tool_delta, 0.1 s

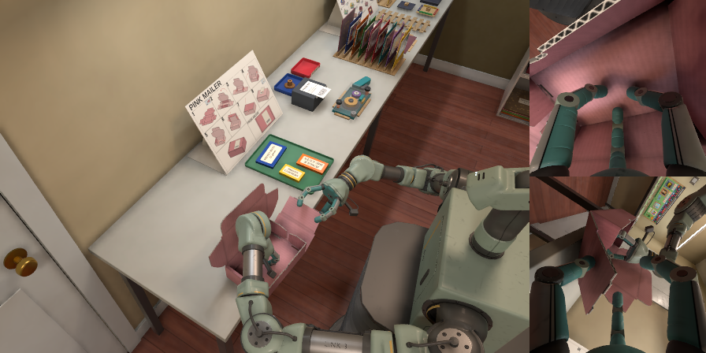R 140 1002 725, -75 23 -62, -18 -97 -14, 72, tips 0 -45 147, 38 22 146, -38 22 146. L -16 1086 601, 7 99 12, -53 14 -83, 33, tips 0 23 145, 22 -13 147, -22 -13 146. Base. Camera 1105, 0 75 66, 100 0 0

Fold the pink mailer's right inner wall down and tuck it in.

R488528511482512498498t500503499i500501500m500500500 L501502521503501501511t500518506i500500500m500501501 B500500500
